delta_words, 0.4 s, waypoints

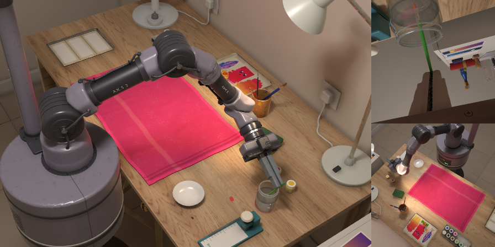R 294 1180 960, 41 40 -82, 90 0 44, 3. Camera 1321, 1 70 71, 100 -2 0

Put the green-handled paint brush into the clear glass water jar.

R left 2 down 19 away 5 tipaway 0 close 2
